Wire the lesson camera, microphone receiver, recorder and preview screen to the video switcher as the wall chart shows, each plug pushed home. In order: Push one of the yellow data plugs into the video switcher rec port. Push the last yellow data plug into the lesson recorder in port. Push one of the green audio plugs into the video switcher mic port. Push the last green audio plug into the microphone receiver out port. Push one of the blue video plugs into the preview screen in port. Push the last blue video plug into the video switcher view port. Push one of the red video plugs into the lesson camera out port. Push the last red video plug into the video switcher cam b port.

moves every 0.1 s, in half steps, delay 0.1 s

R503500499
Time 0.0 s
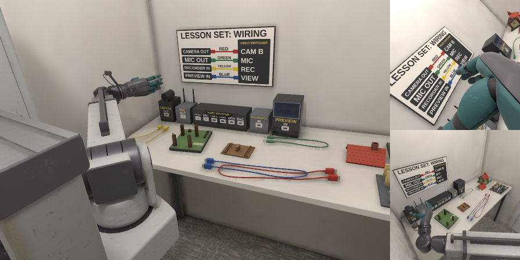C525 R440575555529498596595494471093t515490622i521603619m504605623r487605619l472601598e407583491

Rm500499500
Ri498500500m500485501r500493502l500498501
R503500502i496500500m500461494r500464501l501481507
Ri495500500m501442477r501442485l504457503
Rm502448466r503439464l509439482
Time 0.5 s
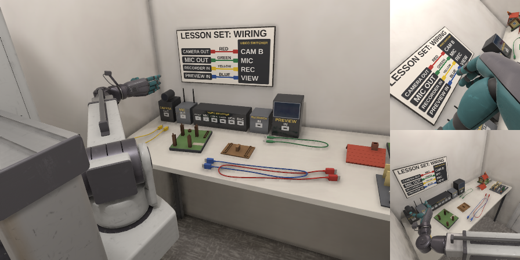C525 R440575555529498596595494471086t515490622i518603619m504578622r487584623l472591603e407583491

Rm502470470r504461461l509451468
Ri499500500m501489483r503483472
Rm501497493l503493484
Rr500499494
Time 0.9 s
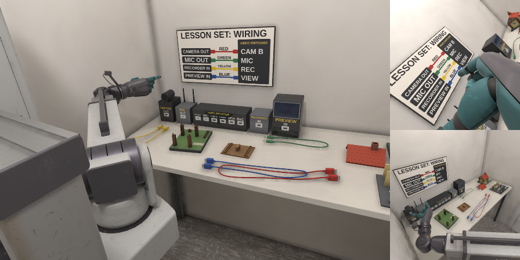C525 R440575555529498596595494471065t515490622i516603619m506537588r491532582l481534575e407583491

R504488505507494497500t500504500i500497501l501499497
R507468512516482494500t500508500i500494502r500500498
R509456516522474493500t500510500i500491503
R504456515521472490500t500510499i499490502
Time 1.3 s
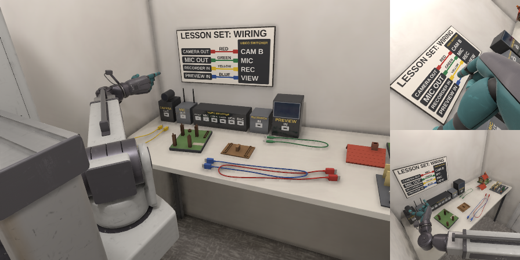C525 R440570557521490597597493478057t515496622i516599620m506536587r491532578l481532571e409582491

R498460513519470489500t500505500i500496501l501500499
R494464513517466490500t500518500i500483502m500499497r500499497l502500497
R491468510513466492500t500501501i500498500m499500500r500499500l501500500
R486474510510464492500t500502499i500498500m500500501
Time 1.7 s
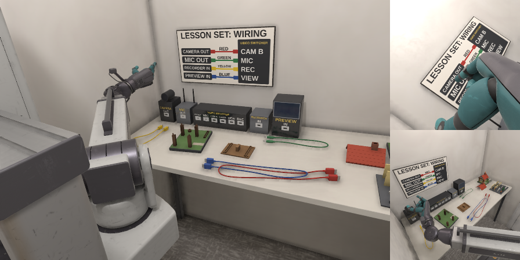C525 R438561560497476597599487500037t515509622i515586623m506536585r491531577l482532569e417582488

R482482509507464490500t500494499i500506499r500500501
R477490509501462491500t498498498
R474500509496462492500t499498499
R474508509493464493500t500499500
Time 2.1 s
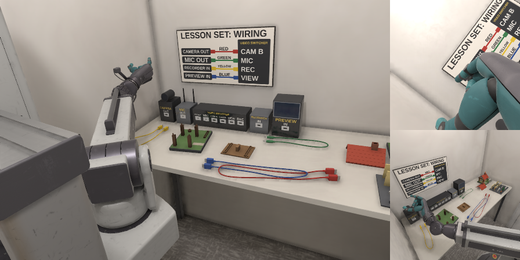C525 R432558562470474592595481526043t514506621i515590622m506536587r491531578l482532571e424581486

R473516511487466494500
R471526511483466493500t501500500
R473534511478470493500
R473540511475472495500
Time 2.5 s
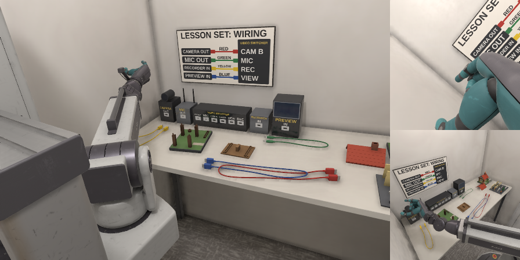C525 R424563564447485584584480550043t515505621i515590622m507536587r491531578l482532571e430581484

R479540510473476497500
R486536510478482497500
R490532508481488497500
R492536509481490497500
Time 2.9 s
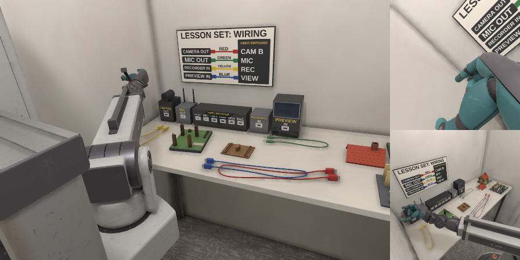C525 R419572566435500576575488565043t515505621i515590622m507536587r491531578l482532571e433580485

R491544510473490497500
R489554512466490496500
R494560513463490497500
R497560512462492496500
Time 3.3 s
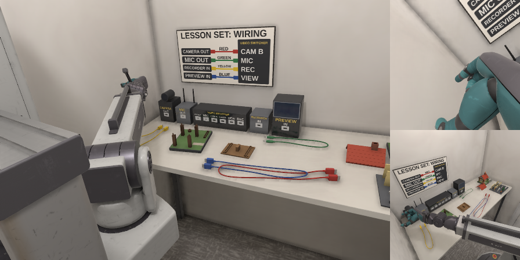C525 R416583568429516568570500572043t515505621i515590622m507536587r491531578l482532571e434580488

R498558511463496494500
R500558510463500494500
R505556511463504494500
R508554510464506493500
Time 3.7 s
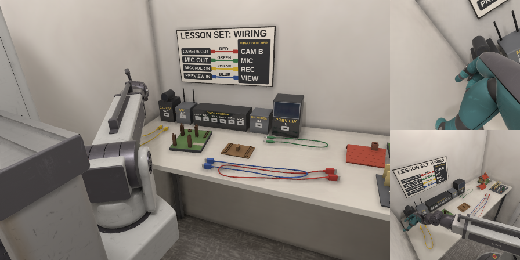C525 R415597570428536560568518571043t515505621i515590622m507536587r491531578l482532571e434579493

R509552511464508493500
R512548511464510493500
R513544509467512492500
R516540508468514490500
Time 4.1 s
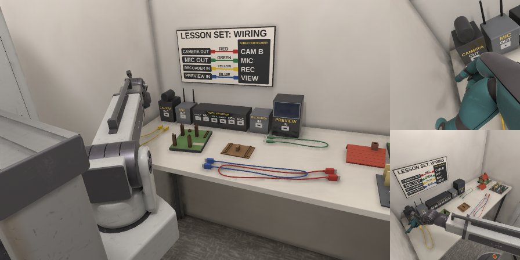C525 R417608572435555552574532559043t515505621i515590622m507536587r491531578l482532571e432578501

R518536510469518489500
R519532508470520487500
R520526506473522487500
R522520507473524487500
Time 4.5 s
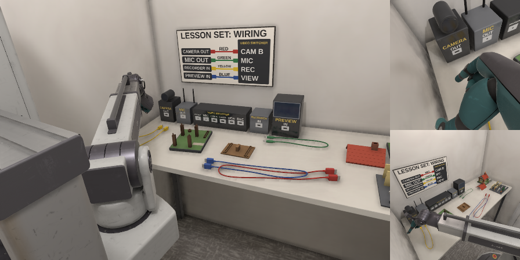C525 R421617574446571546584537541043t515505621i515590622m507536587r491531578l482532571e428576510

R520516509476524486500
R519512508478524485500
R520506506480526484500
R520500506482528483500
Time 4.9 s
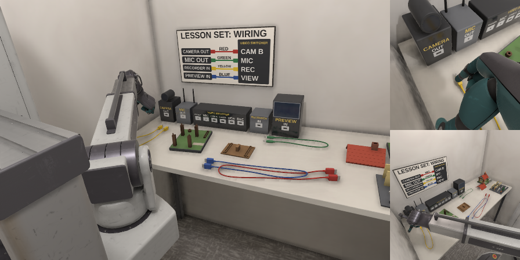C525 R426621575463583542593533518043t515505621i515590622m507536587r491531578l482532571e423574519

R517496507483530482500
R515494506486530481500
R515488506488530482500
R514486505490526483500
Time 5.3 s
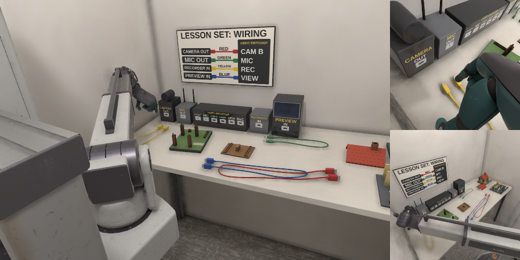C525 R430620576483591538598521493043t515505621i515590622m507536587r491531578l482532571e416573529

R508490503493516488500
hold
hold
hold
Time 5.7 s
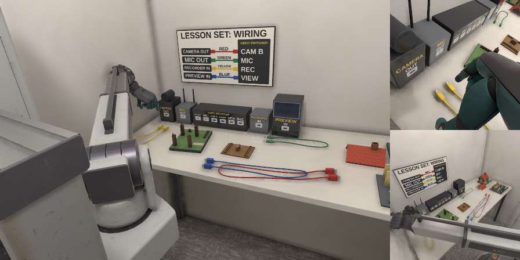C525 R432618576493593536598514483043t515505621i515590622m507536587r491531578l482532571e412572535

hold
hold
R504500501
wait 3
R504508501
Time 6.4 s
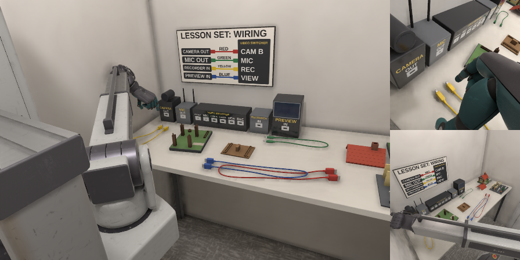C525 R432618576493593536598514483043t515505621i515590622m507536587r491531578l482532571e412572535

R506518502500498500500
R508534506500494500500
R510546507500492500500
R511552505502492501500
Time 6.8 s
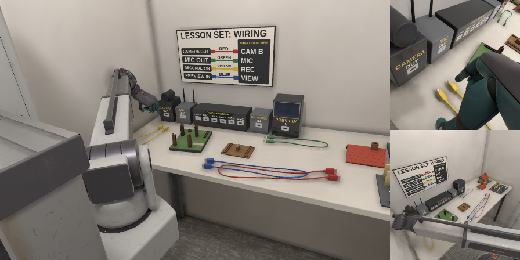C525 R433624577492593535598513486043t515505621i515590622m507536587r491531578l482532571e413575535

R511550505502492501500
R508538503500494500500
R506524502500496500500
R504510501
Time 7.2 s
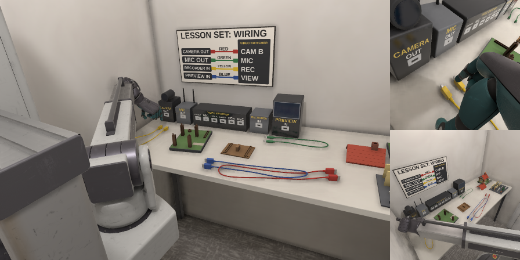C525 R434634578490593535599514491043t515505621i515590622m507536587r491531578l482532571e415584534

hold
R502500501
hold
R503504499
R503520499
R503538499
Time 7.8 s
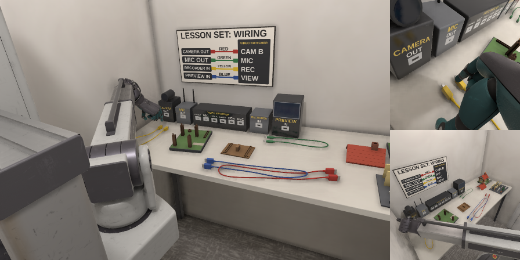C525 R434635578490593535599514491043t515505621i515590622m507536587r491531578l482532571e415586534

R503544499
R506540499
R508524496
R509506494
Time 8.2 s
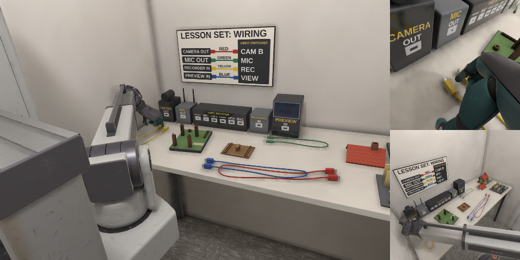C525 R435643578490593535599514491043t515505621i515590622m507536587r491531578l482532571e416593534

R512494493
R513490495
R514490493
R516490491
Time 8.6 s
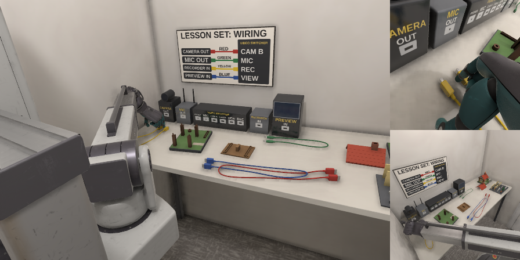C525 R437643577490593535599514491043t515505621i515590622m507536587r491531578l482532571e417593533

R517494490
R517498490
R517500490
R514502490
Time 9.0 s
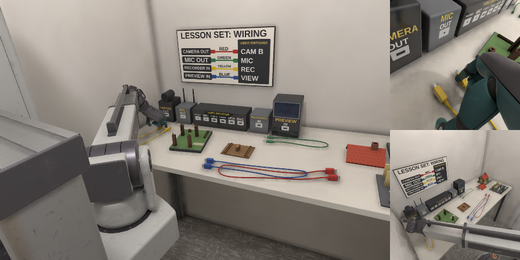C525 R440642574490593536599514491043t515505621i515590622m507536587r491531578l482532571e420592530

R511504495
R507506497
hold
R503498499
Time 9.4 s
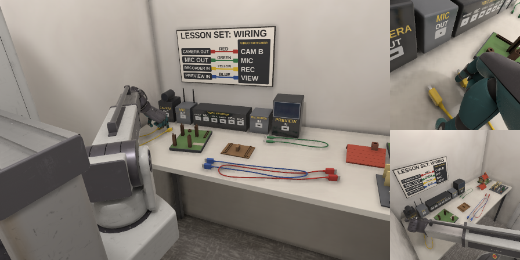C525 R442643573490593535599514491043t515505621i515590622m507536587r491531578l482532571e422593529

R502486501
R502476501t500500499i500499498
R502476501t500505492i500495492
R503482499500504500500t500508488i500492488
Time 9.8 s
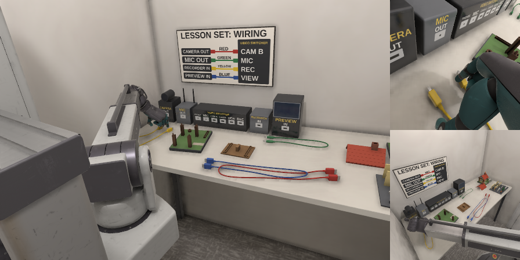C525 R442640573490593535599514491043t515505621i515590622m507536587r491531578l482532571e422591529

R507490497502512497500t501511487i501490485
R511496495502520494500t501510491i501490490
R514506493503528492500t501510494i501490495
R517514492504532491500t500503499i500500499
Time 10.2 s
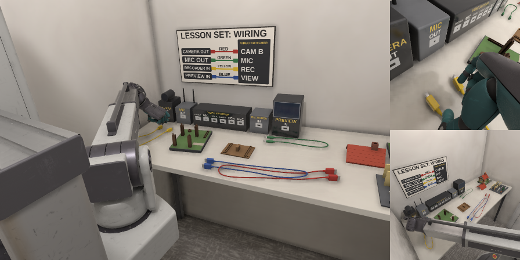C525 R443638573495593537598512483025t516517607i516578607m507536587r491531578l482532571e421589530

R517518492505534489500t501511497i502491496m500499497r500500497l501500498
R516518494503534488500t500502499i500497499m499500500r500500499l500501500
R516518494501532488500t500503499i500496500
R516518494500530490500t500502499i500496500m500501500l501500501
